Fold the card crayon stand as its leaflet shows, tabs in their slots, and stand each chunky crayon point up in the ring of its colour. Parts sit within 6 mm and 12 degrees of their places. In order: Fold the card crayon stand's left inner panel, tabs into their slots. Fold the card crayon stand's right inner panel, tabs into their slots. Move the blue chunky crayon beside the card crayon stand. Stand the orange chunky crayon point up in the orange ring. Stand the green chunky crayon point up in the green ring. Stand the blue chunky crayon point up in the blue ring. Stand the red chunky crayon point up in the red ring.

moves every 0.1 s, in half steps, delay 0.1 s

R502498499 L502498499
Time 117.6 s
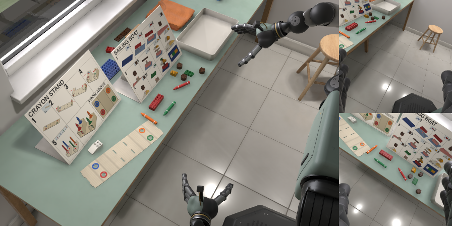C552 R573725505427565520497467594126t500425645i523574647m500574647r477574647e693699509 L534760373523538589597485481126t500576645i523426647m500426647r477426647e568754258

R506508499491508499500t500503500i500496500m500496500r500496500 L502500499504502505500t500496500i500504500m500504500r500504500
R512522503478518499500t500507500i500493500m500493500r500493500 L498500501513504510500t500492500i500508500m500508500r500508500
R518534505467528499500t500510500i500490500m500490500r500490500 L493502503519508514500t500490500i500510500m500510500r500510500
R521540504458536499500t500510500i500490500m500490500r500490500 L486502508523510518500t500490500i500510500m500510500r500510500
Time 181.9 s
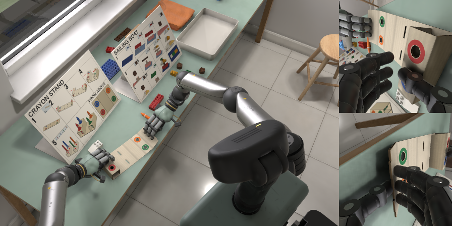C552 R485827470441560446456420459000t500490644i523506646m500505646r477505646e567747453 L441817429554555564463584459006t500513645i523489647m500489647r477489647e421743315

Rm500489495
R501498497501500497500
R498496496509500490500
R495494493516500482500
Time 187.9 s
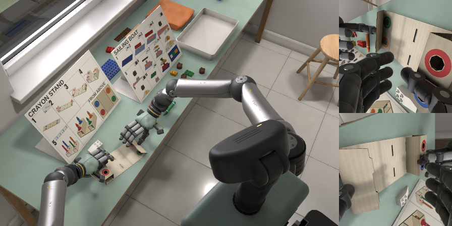C552 R465814452441561447455420459097t500435643i523551647m500550647r477550646e572737458 L440817429553556564463583458011t500518647i523489647m500489647r477489647e421743315

R473496468491498508500t500530501 Lt500508502
R476500469 L512520497t500506501
R480506474492498508500t500511500 Lt500505501
R488502481494500507500t500501500 Lt500504501
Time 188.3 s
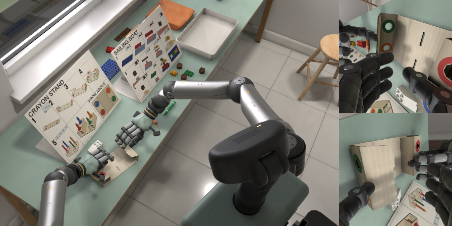C552 R461813448440558445458418461069t500464645i523551647m500550647r477550646e570738457 L440816429553556563463583458013t500519647i523489647m500489647r477489647e421742315

R493500488493500505500t500494501 L509518496t500502500
R496500491t500490500 Lt500501500
Rt500486500
Rt500485500 Lt500500499
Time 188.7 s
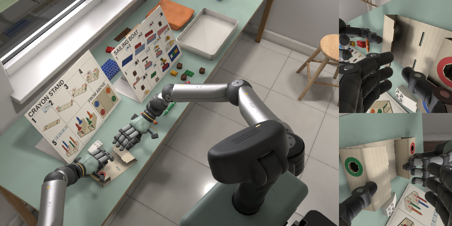C552 R459813445438554443461416463069t500463646i523551647m500550647r477550646e569740456 L440817429553557563462582458012t500518647i523489647m500489647r477489647e420742315

Rt500482499 Lt500499499
Rt500480499 Lt500498499
Rt500478498 L510518498t500499499
Rt500476498 Lt500499499
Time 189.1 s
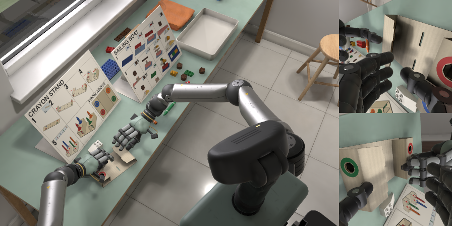C552 R459812445438553442462415463075t500458645i523551647m500550647r477550646e569740456 L440817429553557563462582458009t500516646i523489647m500489647r477489647e421742315

Rt500475497 L513520499t500499499
Rt500474497
R511510510503502497500t500474496
R522502521506502493500t500473496
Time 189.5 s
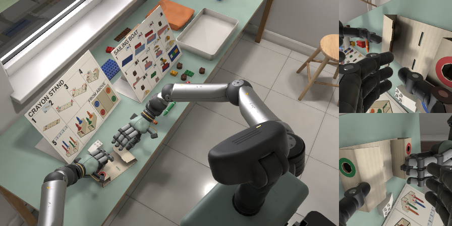C552 R458811445438553442462415463079t500454645i523551647m500550647r477550646e569740456 L440817429553557563462582458006t500512645i523489647m500489647r477489647e421742315

R531502530506500493500
R532508534505500496500t500476495
R528510529t500485496 L510510498
R527506528t500506501 L504498489
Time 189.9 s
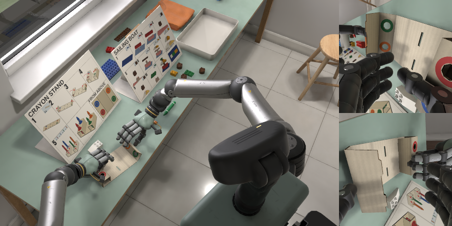C552 R464811450440557445458418461100t500433643i523551647m500550647r477550646e572737458 L441817429553557563462582458005t500511644i523489647m500489647r477489647e421742315

R522504516t500516503 L496494480506500493500t500503501
R511498506t500517504 L483494470506500493500
R504496498t500512502 L473498464504502494500
L471502463
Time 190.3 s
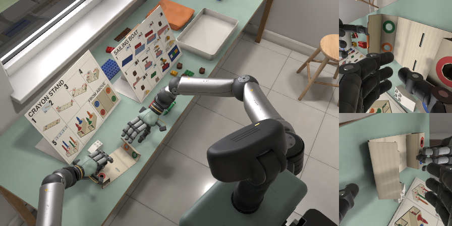C552 R468812455439557445458418461092t500441644i523551647m500550647r477550646e575737458 L439816426554555564464584459007t500513645i523489647m500489647r477489647e420743311

L478508468503502497500t500499500
L483514477
L491516484
hold
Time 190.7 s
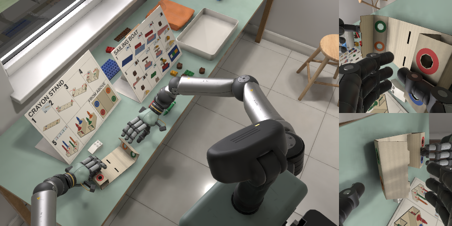C552 R468812454439557445458418461086t500447645i523551647m500550647r477550646e575737458 L434817420557552564466585461004t500510644i523489647m500489647r477489647e419743308

Lt500505502
Lt500507502
Lt500509503
L503512497t500510503
L503516497t500511503
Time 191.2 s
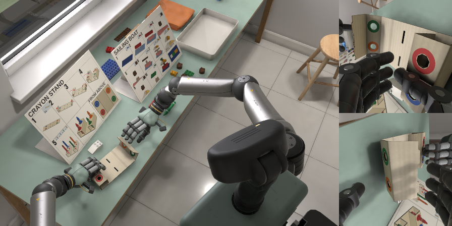C552 R468812454439557445458418461086t500447645i523551647m500550647r477550646e575737458 L433817419556552564465585461000t500507643i523489647m500489647r477489647e419743308

L502518495t500512504
L502520495t500513504
Lt500514504
L502522495t500515504
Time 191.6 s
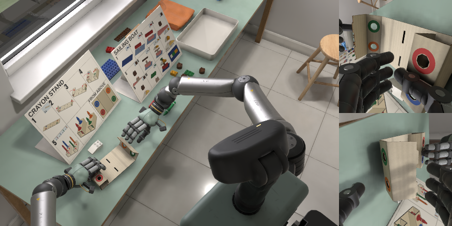C552 R468812454439557445458418461086t500447645i523551647m500550647r477550646e574737458 L433817419556553564465585461001t500507643i523489647m500489647r477489647e419743308

Lt500516504
Lt500518504
L502520495t500519504
hold
Lt500520505
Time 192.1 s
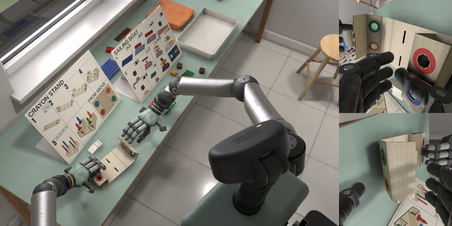C552 R468812454439557445458418461086t500447645i523551647m500550647r477550646e574737458 L433817420556553564465585461002t500508643i523489647m500489647r477489647e419743308

Lt500520505
Lt500521505
hold
R499500498 Lt500521505
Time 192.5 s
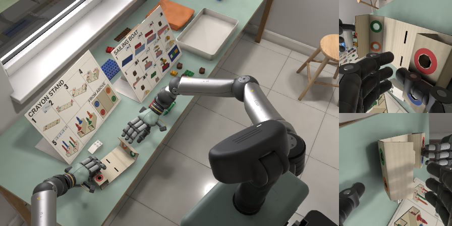C552 R468812454439557445458418461086t500447645i523551647m500550647r477550646e574737458 L433817420556553564465585461003t500510644i523489647m500489647r477489647e419742308

R494506492 L499514492t500522505
R486516482 L498502490
R480522474 L491496484498500496500t500521504
R478522468 L483496475499502498500
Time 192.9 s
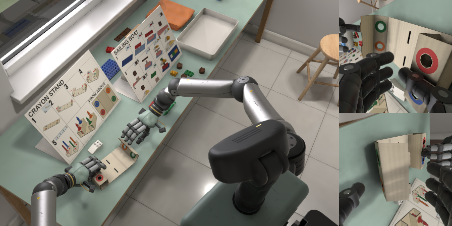C552 R467814453439557445458418461086t500447645i523551647m500550647r477550646e573738458 L433816420556553564465585460009t500516646i523489647m500489647r477489647e419742308

R478520468 L480506474498502501500t500513502
R479516472 L484516478t500509502
R483508481 L492520486t500508502
Lt500507502
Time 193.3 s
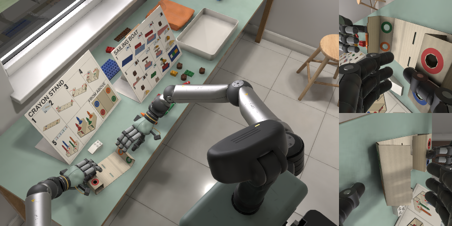C552 R462818447439557445458418461086t500447645i523551647m500550647r477550646e570741456 L430816416557553563465585460013t500519646i523489647m500489647r477489647e418741306

Lt500508502
Lt500508502
Lt500507502
Lt500507501
Lt500506501
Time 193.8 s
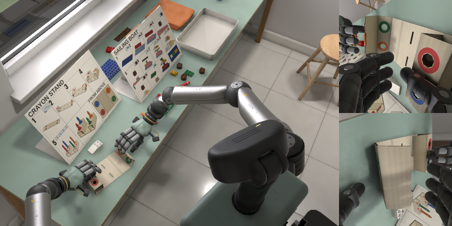C552 R461819446439557445458418461086t500447645i523551647m500550647r477550646e569742456 L429817415557554562464584460009t500516646i523489647m500489647r477489647e418741306

L500516496
L502518495t500506501
L502518495t500506501
L502518495499502498500
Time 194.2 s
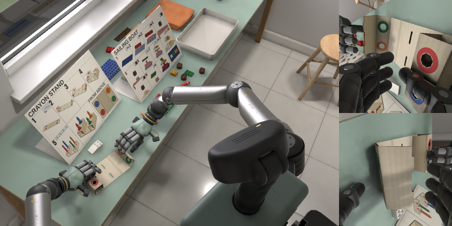C552 R461819446439557445458418461086t500447645i523551647m500550647r477550646e569742456 L429817415556554562464584459007t500514645i523489647m500489647r477489647e418741306

L502520495
Lt500508502
hold
L503520497
Lt500510503
hold
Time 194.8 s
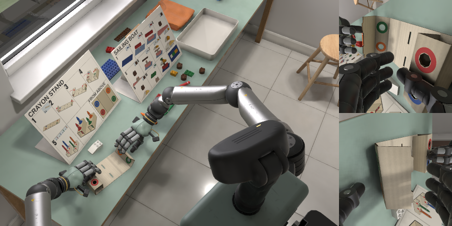C552 R461819446439557445458418461086t500447645i523551647m500550647r477550646e569742456 L429817415557555561463584459004t500511644i523489647m500489647r477489647e418740307

Lt500511503
hold
Lt500512503
hold
R499500498 L503516497
R496500495 L503504497t500513504
R494500492 L503492497
R493498490 L503482497
R493498488 L503474497
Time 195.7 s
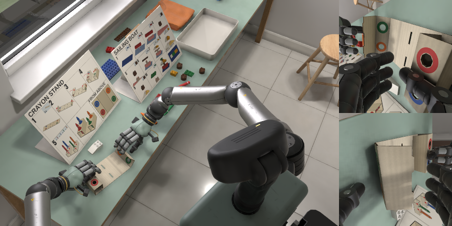C552 R460819445439557445458418461086t500447645i523551647m500550647r477550646e568742456 L429817415557555561464584459009t500516646i523489647m500489647r477489647e418740306

R493496488500500500500 L503474497t500503500
R495498489 L502480495502500499500t500494498
R494498492 L493488490t500491497
R495500493e486496497 L488498483502498499500
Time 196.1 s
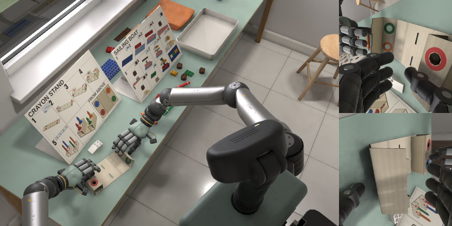C552 R458819443440557445458418461086t500447645i523551647m500550647r477550646e567743455 L429812414557554562464584459015t500521647i523489647m500489647r477489647e417739304

R495498493 L487508484t500495499
R497498493 L492514486t500497499
R497500493 L497520493
R498500494 L501520497
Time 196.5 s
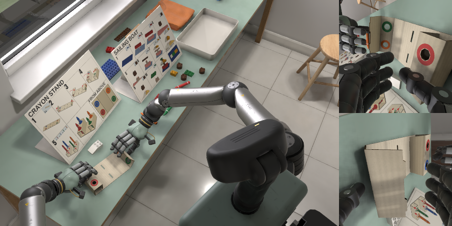C552 R457819442440558445458418461086t500447645i523551647m500550647r477550646e566742455 L426813411557553563465585460007t500514645i523489647m500489647r477489647e417739302

L504512498
hold
hold
hold
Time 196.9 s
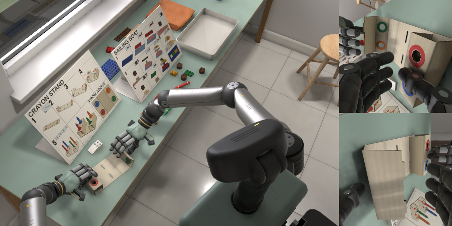C552 R456819441439557445458418461086t500447645i523551647m500550647r477550646e566742455 L426816411557553563465585460007t500513645i523489647m500489647r477489647e417740303

hold
hold
R504498498 L503498501
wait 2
R502498499
L502502499
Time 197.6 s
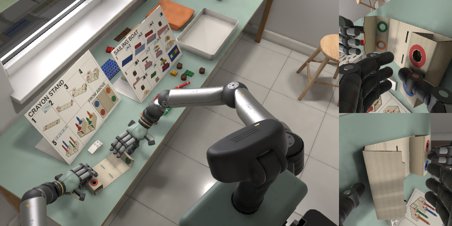C552 R456819441439557445458418461086t500447645i523551647m500550647r477550646e566742455 L426816411557553563465585460007t500513645i523489647m500489647r477489647e418740303

L502508499
L502512499
L502512499
L504514498t500502501
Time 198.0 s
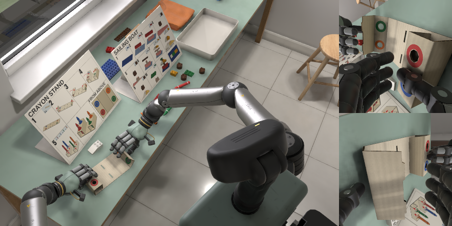C552 R456819441439557445458418461086t500447645i523551647m500550647r477550646e566742455 L426818411557553563465585460004t500510644i523489647m500489647r477489647e418741303

L504516500t500504502
L504516500t500506503
L504516500t500508504
L504516498t500511504
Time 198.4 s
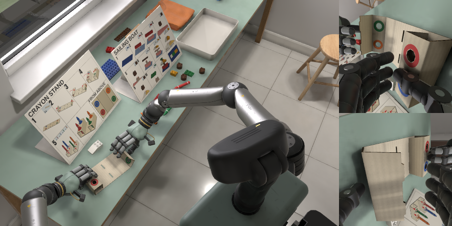C552 R456819441439557445458418461086t500447645i523551647m500550647r477550646e566742455 L426819411557553563465585460000t500506642i523489647m500489647r477489647e418741304

L506518499t500513505
Lt500515505
Lt500516505
Lt500518505
Lt500519506
Lt500520506
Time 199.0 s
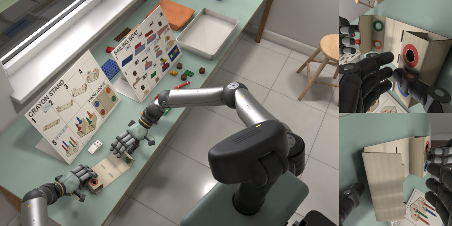C552 R456819441439557445458418461086t500447645i523551647m500550647r477550646e566742455 L425819411556554563465584460000t500505642i523489647m500489647r477489647e418741304

R501498502 L506520498t500521506
R500498504 Lt500522506
R500496504 Lt500523506
R500494500 Lt500524506
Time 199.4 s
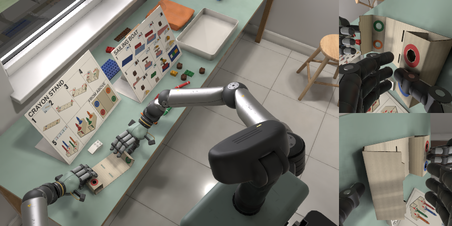C552 R456819442439557445458418461086t500447645i523551647m500550647r477550646e566742455 L426818412556554563464584460001t500507643i523489647m500489647r477489647e418741305

R497490499 Lt500525506
R497488497 Lt500526506
R492484492 L504522498t500526505
R489480490 L503522497501500497500t500526505
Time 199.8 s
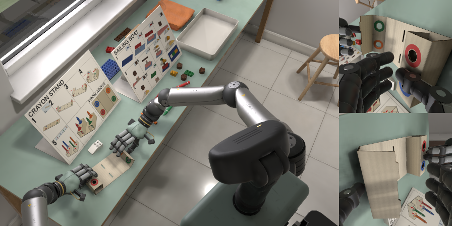C552 R456816441439557445458418461086t500447645i523551647m500550647r477550646e566741455 L426818412556554563464584460003t500509644i523489647m500489647r477489647e418741305

R486476487 L503522497t500526505
R482474484 L503522497
R476476480t500501500 L502522495
R474480476 L502522495t500525504
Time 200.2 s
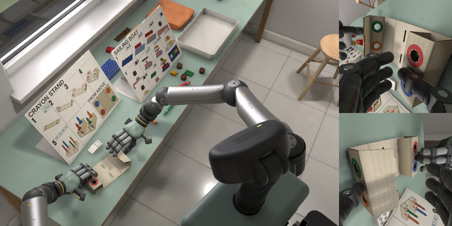C552 R453811438439558445458418461087t500446645i523551647m500550647r477550646e565740456 L426817412556553563464585460006t500512645i523489647m500489647r477489647e418741304

R474484476 L505520496
R475488478t500503500
R477490477t500504501
R477494477t500504501 L501522493t500522504
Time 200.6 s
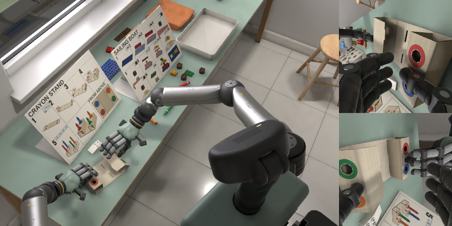C552 R447808434440558445458418461087t500445645i523551647m500550647r477550646e562739455 L426817412557553563464585461008t500515645i523489647m500489647r477489647e418741304

R477498477t500504501 L501522493t500521504
R478500479
R485502485t500501500 Lt500520504
R488504488
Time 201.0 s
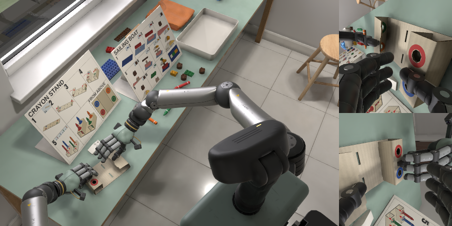C552 R443808429440557445458418461084t500449645i523551647m500550647r477550646e558740454 L426817412557553563465585461009t500515645i523489647m500489647r477489647e418741304

R490504491t500499499
R493502494 Lt500519505
R507500506t500498499
R521494519t500497500 Lt500518505
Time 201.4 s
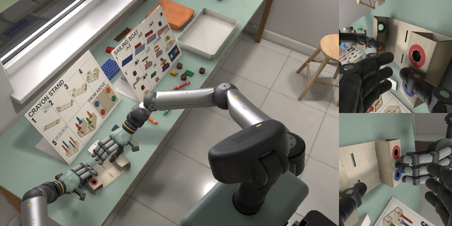C552 R441808428439557445458418461083t500449645i523551647m500550647r477550646e556741453 L426817412557553563465585461008t500515645i523489647m500489647r477489647e418741304

R533494531 Lt500518504
R539500535
R539512535t500498500e524490511
R536522532t500498500e518496507 Lt500518503
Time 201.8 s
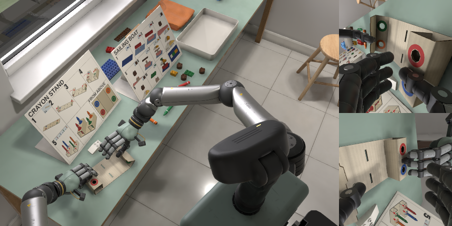C552 R448808434439557445458418461085t500448645i523551647m500550647r477550646e562740455 L426817412557553563465585461008t500514646i523489647m500489647r477489647e418741304

R529528527 Lt500517503
R519534520
R511534510t500498500
R507538506t500493500 Lt500517503
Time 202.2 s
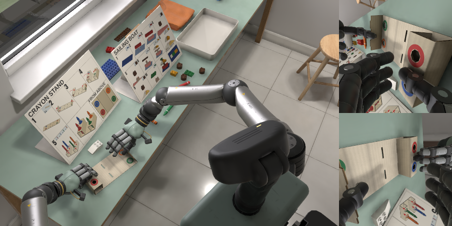C552 R453812439439557445459418461079t500454645i523551647m500550647r477550646e565740456 L426817412556553563464585461007t500514646i523489647m500489647r477489647e418741304

R504536505t500487499
Rt500481499 L502524495t500516503
R508524508t500477498
Rt500474497
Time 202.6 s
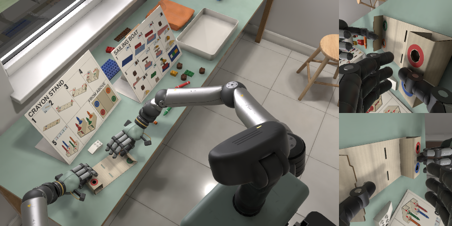C552 R453814438439557445459418460071t500462646i523551647m500550647r477550646e564741455 L426817412557553563465585461007t500513645i523489647m500489647r477489647e418741305

R511522510t500471497
Rt500468496
Rt500466495
Rt500464494
Rt500463492
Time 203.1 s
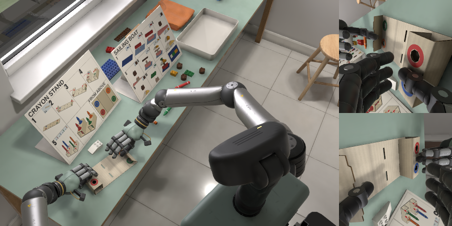C552 R452814438439557445459418460074t500459646i523551647m500550647r477550646e564741455 L426817412557553563464585461007t500513645i523489647m500489647r477489647e418741305

Rt500462491
R515524515t500486498i500498500m500497500r500497500 Lt500516504
R519514518t500499500i500494500m500494500r500493500
R521502519t500504500i500491500m500490500r500490500
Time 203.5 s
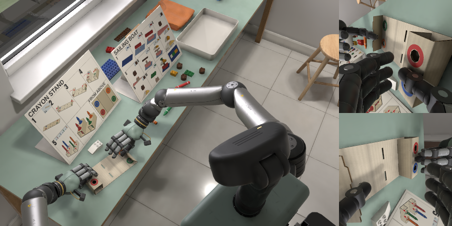C552 R453813438439557445459418460074t500457645i523550647m500549647r477549646e564741455 L426817412557553563464585461006t500513645i523489647m500489647r477489647e418741305

R519484518501500497500t500505500i500489500m500489500r500489500
R514470513505500496500t500506500i500488500m500488500r500488500 Lt500517504
R511462510509500492500t500510500i500488500m500488500r500488500
R511464506513500486500t500511500i500488500m500488500r500488500 L505518496t500518504
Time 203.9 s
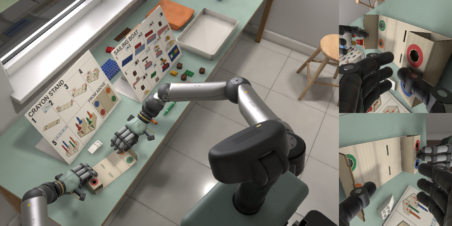C552 R457809442441561447455421458055t500464645i523537647m500537647r477536646e568737457 L426817412556553563464585460006t500512645i523489647m500489647r477489647e418741304

R506470504517498479500t500510500i500488500m500488500r500489500
R501476502523500473500t500505500i500495500m500495500r500495500 L504520494
R496478495528500468500t500504500i500495500m500495500r500495500
R494482492533500466500t500504500m500498500r500499500
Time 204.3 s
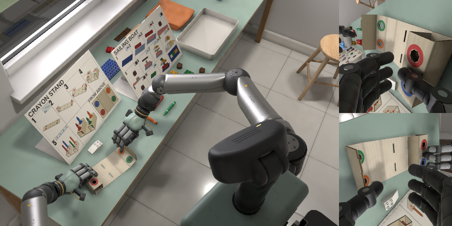C552 R458804443453577457443436448034t500474645i523526647m500525647r477525646e565728458 L426817412557553563464585461006t500512645i523489647m500489647r477489647e418741304

R492488492536500463500t500501500i500499500m500499500
R492496492537500460500i500498500m500499500r500499500e396436460
R490502491538500457500e381444440
R490506491537500460500
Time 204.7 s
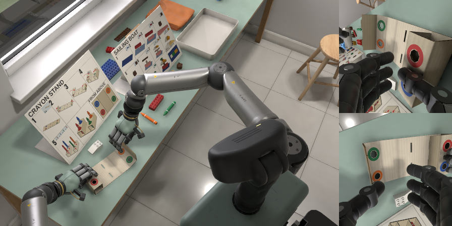C552 R457802442477595480430470436030t500475645i523524647m500524647r477524646e548715454 L426817412557553563464585461006t500512645i523489647m500489647r477489647e418741304

R491510489535500461500e382472414 L504522494
R492510491532500464500e388470402
R492510492529500470500e405482401
R496510495526500474500e420500406
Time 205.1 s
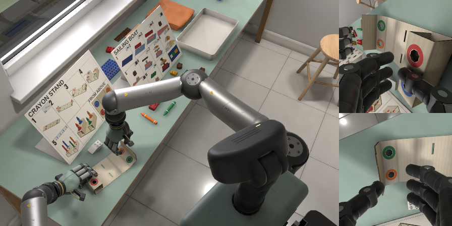C552 R455804441504600504426506433030t500475645i523523647m500523647r477523646e524707437 L426817412557553563464585461006t500512645i523489647m500489647r477489647e418741304

R497510497521500478500 Lt500518504
R497510497518500481500
R498512496513500486500
R498508494509500492500
